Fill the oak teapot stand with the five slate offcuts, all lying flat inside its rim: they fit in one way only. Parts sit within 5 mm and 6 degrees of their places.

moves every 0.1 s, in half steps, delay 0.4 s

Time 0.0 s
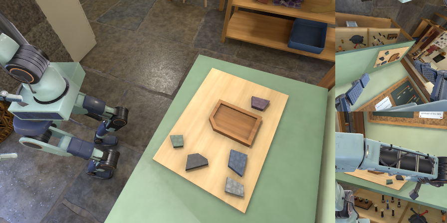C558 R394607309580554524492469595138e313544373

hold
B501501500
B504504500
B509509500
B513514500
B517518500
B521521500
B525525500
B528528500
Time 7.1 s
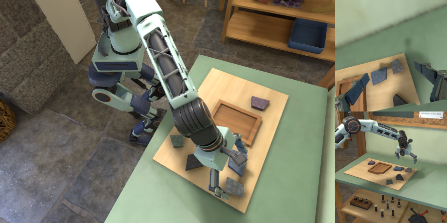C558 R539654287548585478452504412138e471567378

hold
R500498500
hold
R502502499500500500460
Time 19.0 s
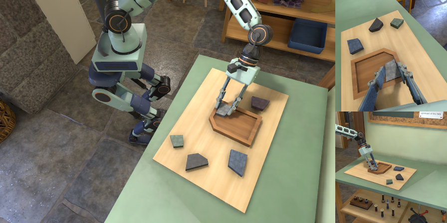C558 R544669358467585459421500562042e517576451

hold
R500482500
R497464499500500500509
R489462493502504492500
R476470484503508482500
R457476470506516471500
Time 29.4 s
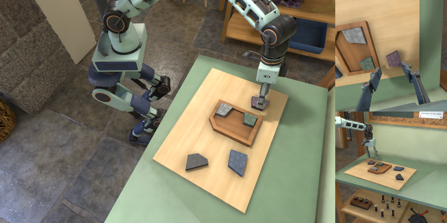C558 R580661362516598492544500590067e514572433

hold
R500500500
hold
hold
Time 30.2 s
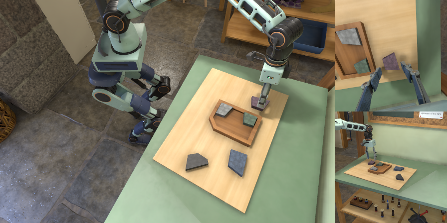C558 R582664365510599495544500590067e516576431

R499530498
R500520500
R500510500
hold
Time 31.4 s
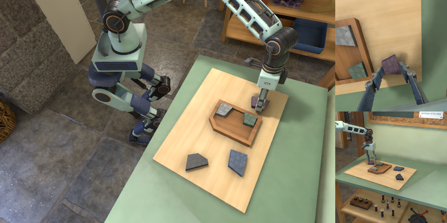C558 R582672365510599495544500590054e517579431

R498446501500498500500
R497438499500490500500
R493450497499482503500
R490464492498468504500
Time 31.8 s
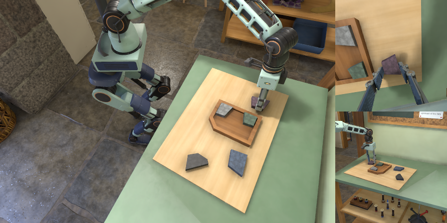C558 R582672365510599495544500590052e517579431

R486478492498454504500
R483490491499444505500
R480496491498436508500
R479500489497434507500
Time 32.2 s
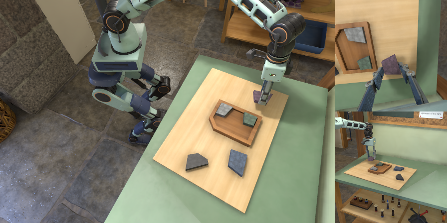C558 R581659365510599495534501594052e515574430

R479498489499434505500e495496487
R479498489499434505500e494496485
R479500489500432507500e491496482
R479498489500432507500
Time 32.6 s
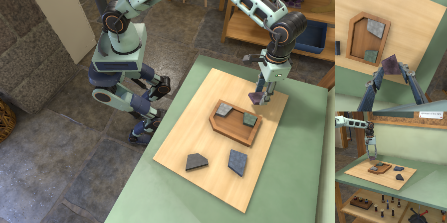C558 R578658363507600497497503600052e512571427

R479498489500434504500
R479500489502434503500
R478500490502432503500
R479498489503432505500
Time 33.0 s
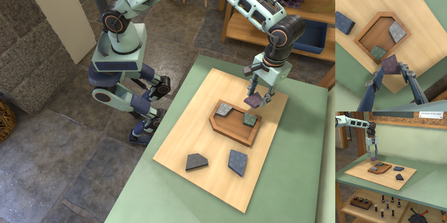C558 R572657360503600499443503582052e511570423

R479498489503432505500
R479500489502434503500
R479500492504434502500
R480498491505432504500
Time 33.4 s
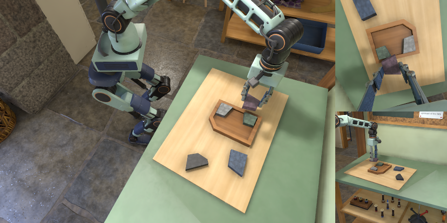C558 R569658358501600501414501550052e508568419

R478498487505432504500
R479500489505434501500
R479498489505432501500
R479500489507432503500
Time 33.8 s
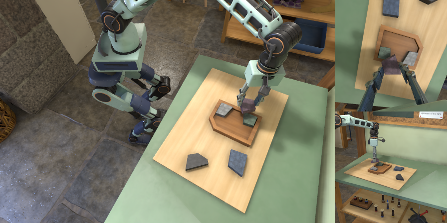C558 R564658356497600503400497495052e506567415

R480502491508436502500
R480506491507440500500
R483510491507450500500
R490516494505464501500
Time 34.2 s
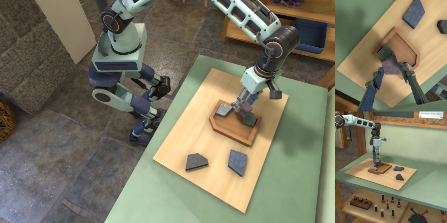C558 R559657353494600504416497446052e503567411

R492518495503474501500
R496512498
R498506501
R500502500500500500500
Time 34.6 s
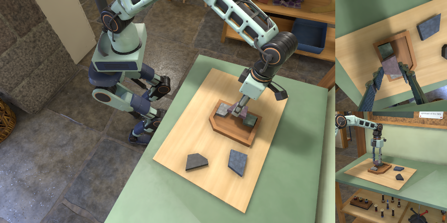C558 R555659351491599507445500417052e501567406

hold
hold
hold
hold
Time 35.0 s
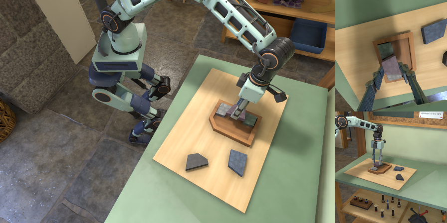C558 R555662351490599506452501413052e501568405

R500502500
R496504498
R495508496
R496508493
R498508497
R500508500
R503508505
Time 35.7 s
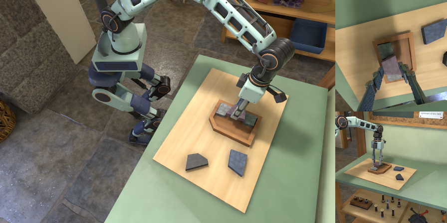C558 R554663351490599506452501412052e501568405

R503508505
R501508502
R501508502
R502510503
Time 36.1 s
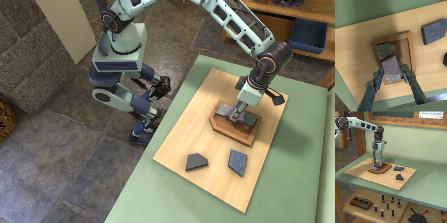C558 R554665350490599506452501412052e501569404

R502510503
R501510502
R500508500
R500504500
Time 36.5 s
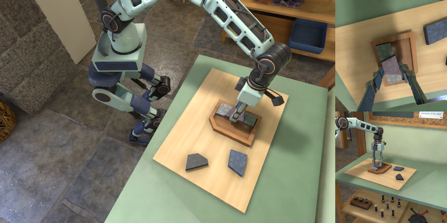C558 R554666351490599506452501412052e502569404

R500500500
hold
hold
hold
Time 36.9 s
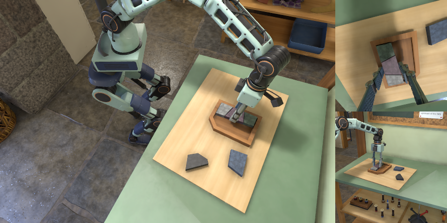C558 R555668351490599506452501412052e502570404

hold
hold
R500500500500500500510
hold
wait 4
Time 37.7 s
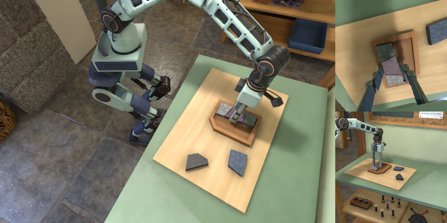C558 R555668351490599506452501412059e502570404

R500480500
R499462498499500498527
R497458483496500493500
R494466462492500486500
R490478432483504475500
R487486408476506463500
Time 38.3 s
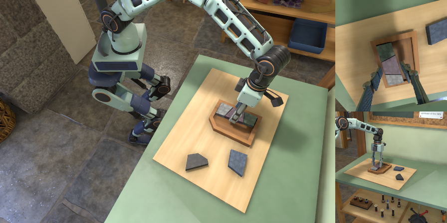C558 R555667351490599506452501412062e502569405

R483494385472506454500
R483502373470506450500
R481508379471506452500
R483514394473504458500
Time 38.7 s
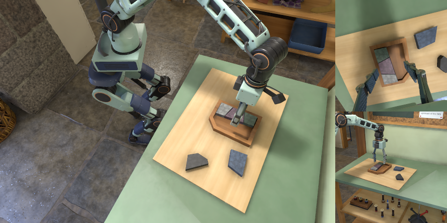C558 R554660343501600499451500413089e496563405

R486518418479504468500
R493520449487504478500
R497514476493502488500
R498508492
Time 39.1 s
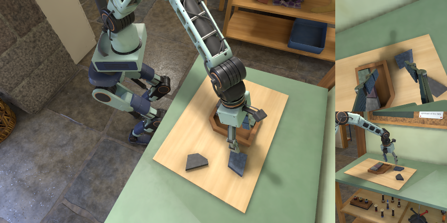C558 R550660318534592479447500415089e482556397

hold
hold
R500502500
hold
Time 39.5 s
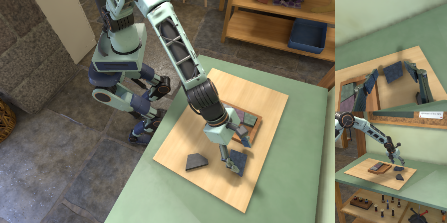C558 R548663305548582468445500417089e473558387

hold
hold
R500514500
R500528500
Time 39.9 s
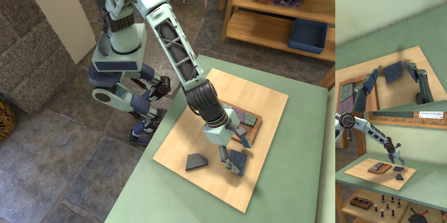C558 R548664305548582468445500417089e472558387

R500532500
R500526500
R501520502
R500512500
hold
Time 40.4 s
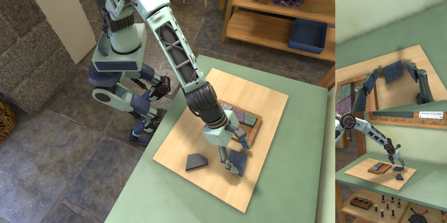C558 R548667305548582468445500417089e472559386

hold
R500500500500500500466
hold
hold
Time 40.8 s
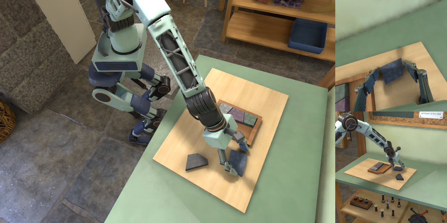C558 R548671305548582468445500417089e472561384

hold
hold
hold
hold
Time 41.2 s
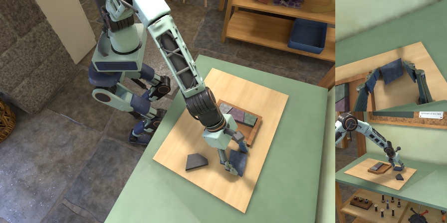C558 R548671305548582468445500417078e472561384

hold
R500474500
R500448500
R500440504503508501500
R504452511507516503500
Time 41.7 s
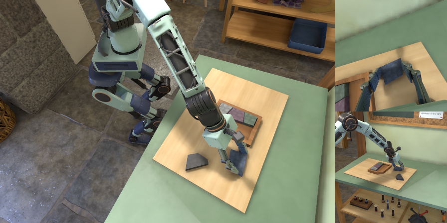C558 R548671305548582468445500417070e472561384

R507466519511530507500
R508476525515542510500
R513488534515552510500
R513494537513560511500
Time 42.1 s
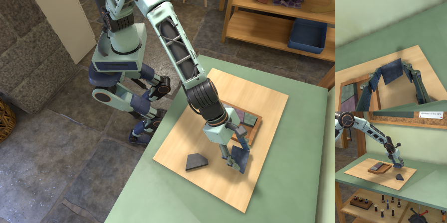C558 R548663305548582468443501418070e473557388

R512498539512564512500
R514498538508566509500
R514498538503566510500
R514498538499564510500
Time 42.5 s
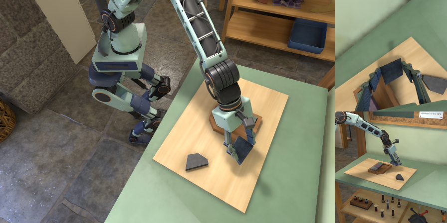C558 R550658312530589465418505442070e486556402

R514500538493564509500
R512502539491566508500
R512502539488564507500
R513502537484562507500
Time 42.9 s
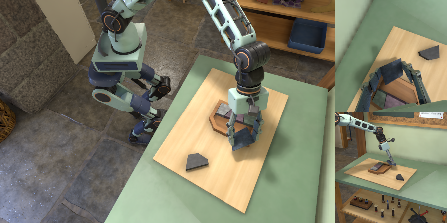C558 R552658319508592462402502483070e503563416

R511508533482554506500
R508514530481546504500
R505518520485536502500
R503518512491522501500
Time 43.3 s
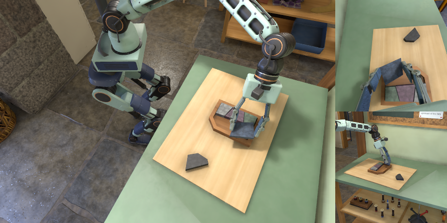C558 R555658328483589459405496531070e516577426

R501512506496510500500
R501506502
hold
hold
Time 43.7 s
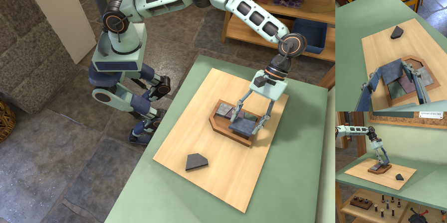C558 R557660334465583457422499562070e522591428

hold
hold
hold
R498502501
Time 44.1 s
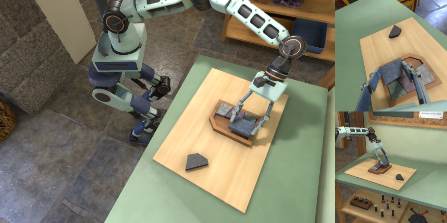C558 R557662335462582457425500566070e523593427

R497506499
R497508499501502502500
R497510499
R500510500
R501508502
R502508503
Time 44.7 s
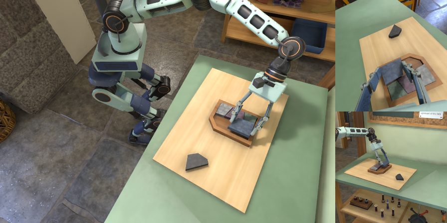C558 R557663335462582457425500566070e523593428

R502508503
R501510502
R502510499
R501510497
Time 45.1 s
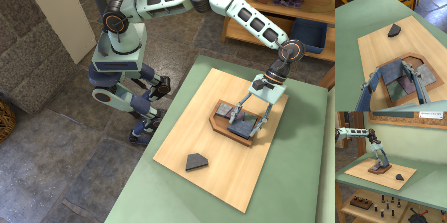C558 R557665335462582457425499566070e523595427

R501508497
R500508500e502508503
Re503508505
R501504502
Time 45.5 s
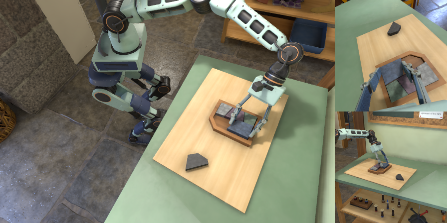C558 R557668335462582457425499566070e523596427

R500504500
R500500500
hold
hold
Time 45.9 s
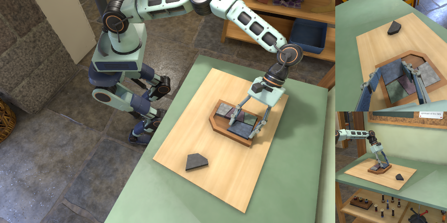C558 R557669335462582457425500566070e524598427

hold
hold
hold
R500500500502500499510
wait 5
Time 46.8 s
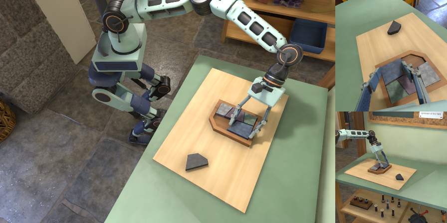C558 R557669335462582458425500566073e524598427

R500482500
R497466499500498500513
R486462492500494500500
R474470483502488499500
R453478468505480497500
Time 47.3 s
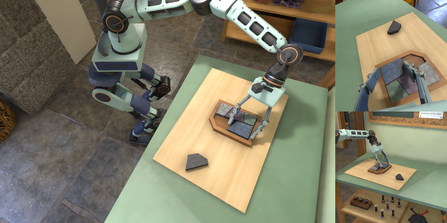C558 R557669335462582458425499566081e524597427

R434486455505470497500
R413492444505462497500
R406496440505458497500
R401500435503456498500
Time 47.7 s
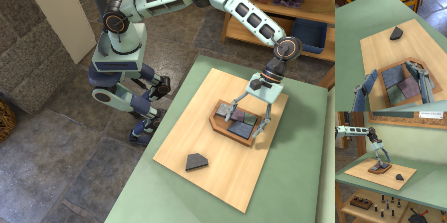C558 R554662333464583457422499563094e522591429

R401502435502456499500
R413504444499460498500
R421508449497466499500
R444512464497474499500
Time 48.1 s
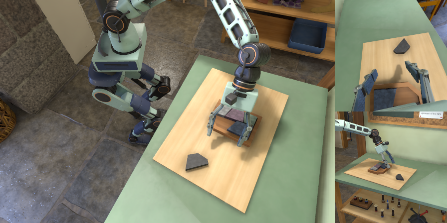C558 R534660319481586452407499536094e515574430

R464514475498484501500
R484512489498492501500
R496510498
hold
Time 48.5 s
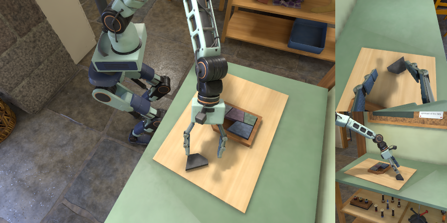C558 R516661308496585448400500509094e500559419

hold
hold
hold
hold
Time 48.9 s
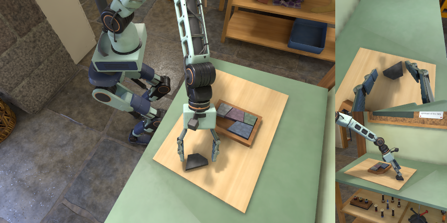C558 R513664306499585447400500503094e496557414

R500514500
R500528500
R500532500
R500528500
R498520501
R500510500
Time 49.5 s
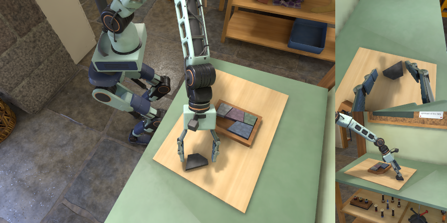C558 R513665306499585447400500503094e496557414

hold
hold
R500500500500500500466
hold
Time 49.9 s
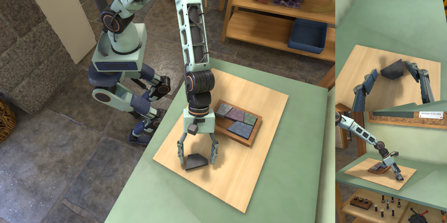C558 R513671306498585447400500503094e498560412

hold
hold
hold
hold
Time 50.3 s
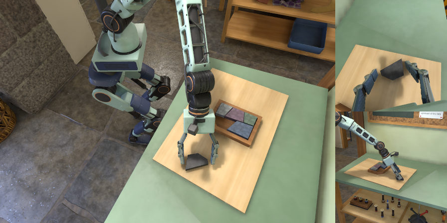C558 R513671306499585447400500503093e498560412

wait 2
R500476500
R501450502
R503444505504494502500
R506454510509484507500
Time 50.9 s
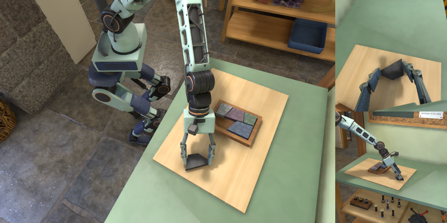C558 R513671306499585447400500503074e498560412

R512468516513472511500
R516478523515460514500
R522488529519448517500
R523496535523442514500
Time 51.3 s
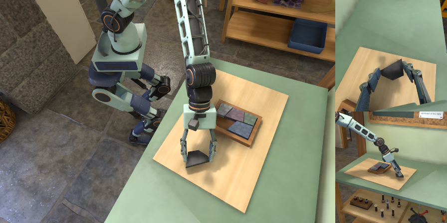C558 R513664306499585447400500502074e495556414

R525498534523440512500
R525498534522436510500
R525498534520436507500
R526498536518436503500
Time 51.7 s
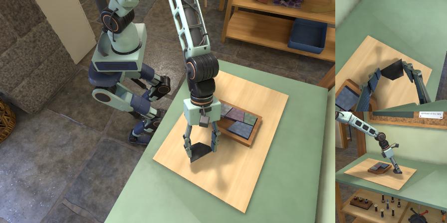C558 R517658311503591458405491472074e487551411

R526498536516434500500
R523500535515434498500
R523500535516434495500
R525502534514436492500
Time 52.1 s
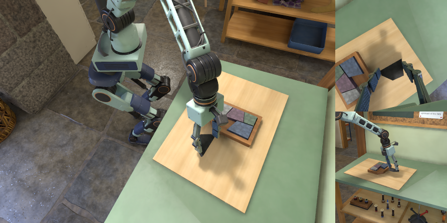C558 R522658319511597477429492430074e479549404

R525502534512436488500
R525500534511436484500
R525500534510436482500e488520468
R524502537508436479500
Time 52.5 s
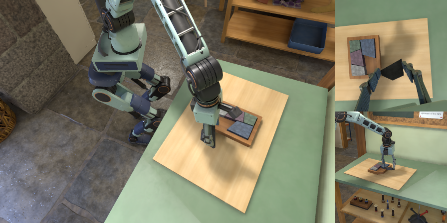C558 R527658326518598494466500406074e473551397

R526502536506438475500
R524502532505440474500
R521504532505446474500
R519508528505454476500
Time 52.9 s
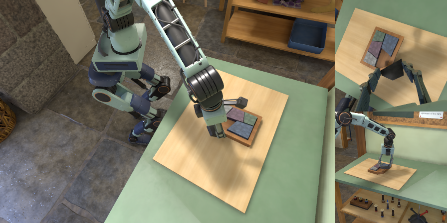C558 R533658334527595516520510403074e470555389

R514510520503466482500
R510510513502480487500
R504508507500490493500
R501504502
